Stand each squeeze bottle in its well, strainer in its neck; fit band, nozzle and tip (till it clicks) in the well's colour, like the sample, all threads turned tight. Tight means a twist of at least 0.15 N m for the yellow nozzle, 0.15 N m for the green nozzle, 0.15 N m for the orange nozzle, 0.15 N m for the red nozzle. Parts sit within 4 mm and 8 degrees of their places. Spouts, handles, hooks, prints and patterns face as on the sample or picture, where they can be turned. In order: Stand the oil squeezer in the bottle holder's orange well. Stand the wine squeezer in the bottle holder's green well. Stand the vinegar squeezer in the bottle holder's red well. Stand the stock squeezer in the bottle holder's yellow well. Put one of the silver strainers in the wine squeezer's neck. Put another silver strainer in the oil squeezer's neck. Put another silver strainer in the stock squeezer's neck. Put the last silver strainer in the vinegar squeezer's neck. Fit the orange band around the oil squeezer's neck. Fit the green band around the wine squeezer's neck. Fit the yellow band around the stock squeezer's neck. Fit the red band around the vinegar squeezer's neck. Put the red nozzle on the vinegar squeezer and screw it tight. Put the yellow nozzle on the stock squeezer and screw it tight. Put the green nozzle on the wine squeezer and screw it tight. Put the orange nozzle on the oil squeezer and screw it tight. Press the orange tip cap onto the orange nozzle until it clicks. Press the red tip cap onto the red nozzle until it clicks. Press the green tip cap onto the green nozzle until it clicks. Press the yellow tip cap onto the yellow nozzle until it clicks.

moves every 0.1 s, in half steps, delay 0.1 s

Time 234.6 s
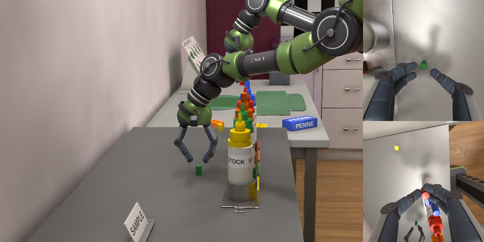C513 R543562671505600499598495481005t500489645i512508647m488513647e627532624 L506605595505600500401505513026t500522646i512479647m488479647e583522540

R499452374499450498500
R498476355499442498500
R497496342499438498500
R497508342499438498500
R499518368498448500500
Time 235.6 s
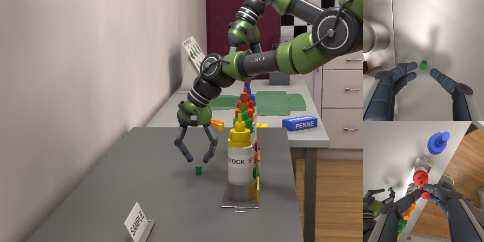C513 R542558630506600503593493537005t500489645i512508647m488513647e635532620 L506605595505600500401505513026t500522646i512479647m488479647e583522540

R502500499500500500500
Rt500509497
hold
hold
R497508503 L500514498
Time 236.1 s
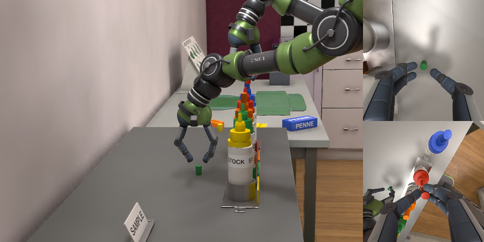C513 R542558630506600503592493538005t500488645i512508646m488513646e635532620 L506605595505600500401505513026t500522646i512479647m488479647e583522540

R492516508i500495498 L499530498t500496500i500504500m500504500
R491520510 L499538498t500497499i500502499m500504499
R494518507 L500536498t500497500i500503500m500504500
R498516501 L500524500500500500500t500495500i500504500m500506500
R500516500 L502514499m500505500
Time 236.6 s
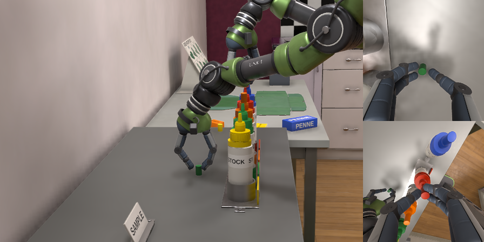C513 R541561631506600503592493538005t500488645i512508646m488513646e634532621 L506611595505600500401505513018t500518645i512482646m488483647e581520542

R502512499 L502506499t500495500i500504500m500506500
Lt500495500i500505500m500506500
Lt500495500m500506500
Lt500501500i500505500m500501499
Lt500497498i500502499m500503498
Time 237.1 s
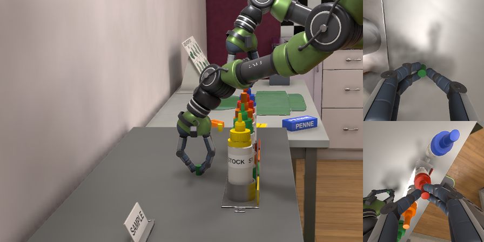C513 R541563631506600503592493538005t500488645i512508646m488513646e635532620 L506612595505600499401505513008t500513646i512487647m488489648e580519542

Lt500492497i500505498m500507497
Lt500487495i500507497m500510497
Lt500490496i500505497m500508497
Li500506497
Lt500492497
